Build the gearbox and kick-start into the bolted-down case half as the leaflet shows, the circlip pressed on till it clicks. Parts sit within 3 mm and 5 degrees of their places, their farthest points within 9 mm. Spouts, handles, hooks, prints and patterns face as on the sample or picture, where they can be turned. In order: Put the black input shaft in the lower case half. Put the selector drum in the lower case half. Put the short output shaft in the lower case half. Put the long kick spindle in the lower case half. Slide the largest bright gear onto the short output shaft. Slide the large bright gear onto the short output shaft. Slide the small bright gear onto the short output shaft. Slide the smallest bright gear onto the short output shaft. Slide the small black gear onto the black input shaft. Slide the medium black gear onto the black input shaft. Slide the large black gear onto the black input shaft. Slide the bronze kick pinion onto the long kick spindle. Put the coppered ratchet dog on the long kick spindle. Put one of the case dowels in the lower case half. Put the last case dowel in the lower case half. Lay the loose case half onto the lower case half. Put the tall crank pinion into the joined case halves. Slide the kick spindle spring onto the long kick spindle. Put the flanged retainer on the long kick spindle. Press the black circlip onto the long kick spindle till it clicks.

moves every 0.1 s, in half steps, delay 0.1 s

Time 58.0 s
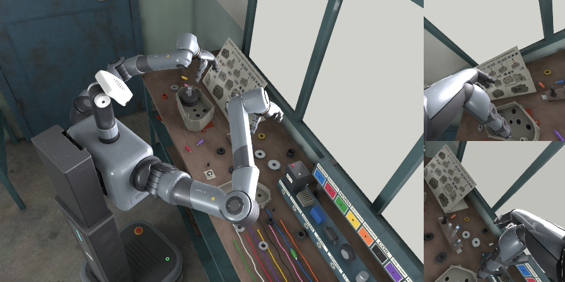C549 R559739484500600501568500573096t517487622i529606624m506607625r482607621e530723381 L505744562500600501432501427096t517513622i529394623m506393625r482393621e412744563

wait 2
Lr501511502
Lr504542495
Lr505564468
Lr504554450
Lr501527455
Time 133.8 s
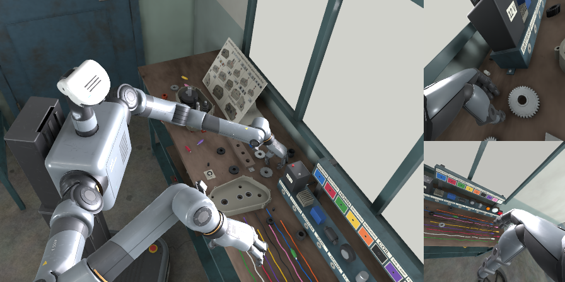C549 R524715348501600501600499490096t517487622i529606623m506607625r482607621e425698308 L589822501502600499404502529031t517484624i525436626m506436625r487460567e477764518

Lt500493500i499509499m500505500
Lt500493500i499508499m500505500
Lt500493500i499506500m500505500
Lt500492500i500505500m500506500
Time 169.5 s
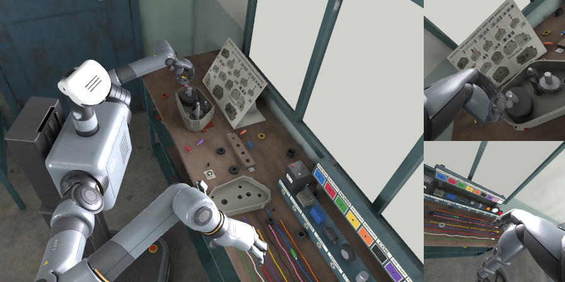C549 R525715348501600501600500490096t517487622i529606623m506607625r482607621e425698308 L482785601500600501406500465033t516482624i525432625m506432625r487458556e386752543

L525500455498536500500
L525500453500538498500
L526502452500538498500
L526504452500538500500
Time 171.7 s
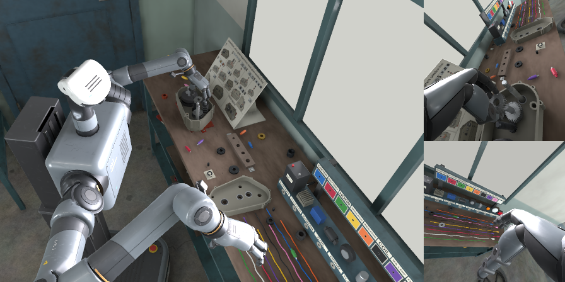C549 R525715348501600501600500490096t517487622i529606623m506607625r482607621e425698308 L498791571501600500410501544033t516482624i525432625m506432625r486457556e397752549

L500530502
L500522500
L500514500
L498510500
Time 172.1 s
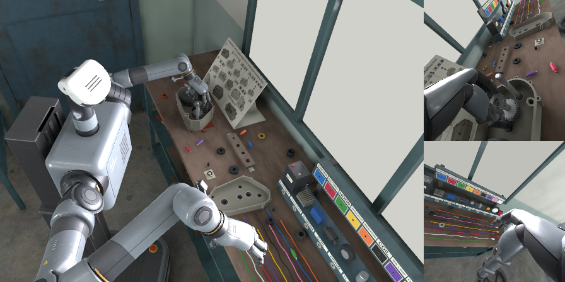C549 R525715348500600500600500490096t517487622i529606623m506607625r482607621e425698308 L499796572501600500410501544033t516482624i525432625m506432625r486457556e397754548

L498508498
hold
L500502500
Le498492504
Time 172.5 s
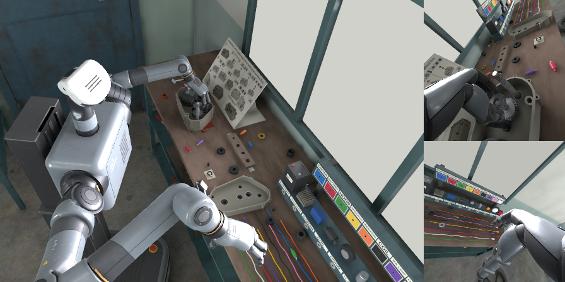C549 R525715348501600501600500490096t517487622i529606623m506607625r482607621e425698308 L498798571501600500410501544033t516482624i525432625m506432625r486457556e397754547

hold
L500498500t503485497m500507497
L500500500
L500514500
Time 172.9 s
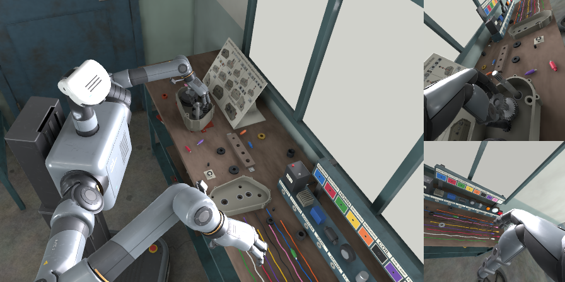C549 R525715348500600500600500490096t517487622i529606623m506607625r482607621e425698308 L498798572501600500410501544033t516482624i525432625m506433625r486457556e397753548

L500530500
L500536500
L500536500
L500526500
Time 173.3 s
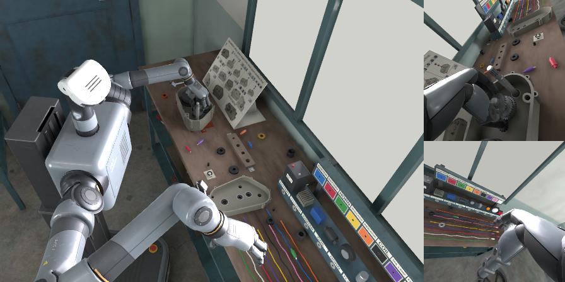C549 R525715348501600501600500490096t517487622i529606623m506607625r482607621e425698308 L498805572501600500410501544033t517482624i525432625m506433624r486457556e397755547

L500518498
L500508500
Lt500485498
hold
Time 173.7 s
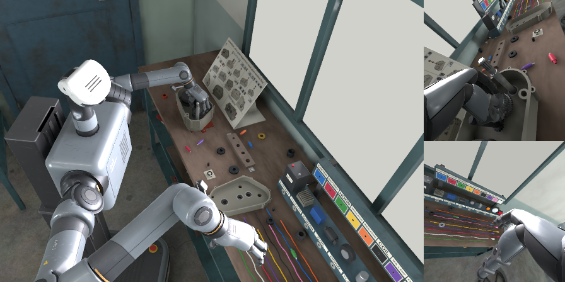C549 R525715348501600501600500490096t517487622i529606623m506607625r482607621e425698308 L499808572501600500410501544033t517482624i525432625m506433624r486457556e398756546

hold
Lt501492499i500504499m500503499
Lt501500500i500499500m500501500
Lt501501500m500499500
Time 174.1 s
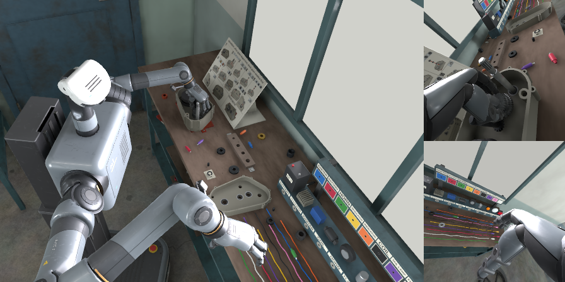C549 R525715348500600501600500490096t517487622i529606623m506607625r482607621e425698308 L499808572501600500410501544034t516483624i525432625m506432624r486457556e398756546

Lt501501500i500498500m500498500
Lt500502500i500498500m500498500
Lt500502500i500497500m500497500
Lt500504500i500496500m500496500
Lt500501500i501494500m500494500r500501503
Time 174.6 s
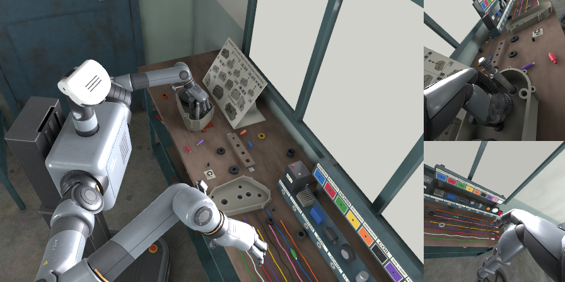C549 R525715348501600501600500490096t517487622i529606623m506607625r482607621e425698308 L498808572501600500410501544041t517486624i526428625m506429625r486457556e398756546

Lt500498500r500502506
Lt500496500r500502508
L500496500t500496500
L500478498i500501500r500500504
